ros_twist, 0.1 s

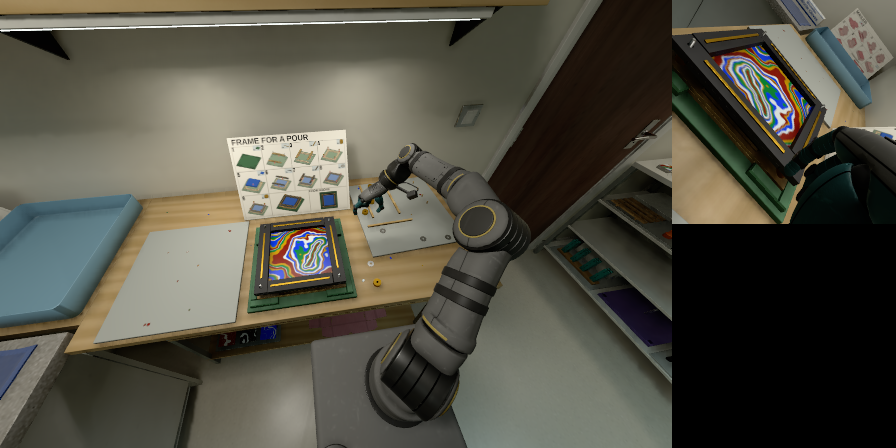R 515 -32 123, 4 2 -100, -1 100 2, 43, tips 13 2 101, 13 78 102, 5 36 62. Base. Head -9 49. Camera 17 147 653, 65 -10 -75, -15 -99 0

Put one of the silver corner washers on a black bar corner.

twist: {linear: {x: 0.022, y: -0.149, z: -0.172}, angular: {x: -0.05, y: 0.09, z: -0.01}}
gripper: {position: 0.028}
thumb: {thumb_x: 0.005, thumb_y: 0.038, thumb_z: -0.006}
index: {index_x: 0.006, index_y: -0.034, index_z: -0.011}
middle: {middle_x: 0.000, middle_y: 0.000, middle_z: 0.000}
cmd_vel: {linear: {x: 0.000, y: 0.000}, angular: {z: 0.00}}
head: {pan: 0.00, tilt: 0.00}
